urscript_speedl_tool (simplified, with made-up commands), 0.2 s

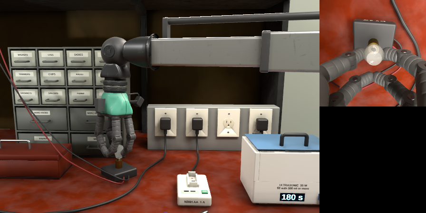R -119 245 727, -5 100 -6, 71 -1 -70, 19, tips 19 -16 146, 18 20 146, -18 5 145, -18 -5 145. Camera 316, 0 18 98, 100 0 0

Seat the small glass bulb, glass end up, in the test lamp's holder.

speedl(in_tool([-0.008, 0.000, 0.007, -0.01, 0.30, 0.01]), a=5)
rq_move(245)
set_thumb([0.000, 0.000, 0.000])
set_index([0.000, 0.000, 0.000])
set_middle([0.000, 0.000, 0.000])
set_ring([0.000, 0.000, 0.000])
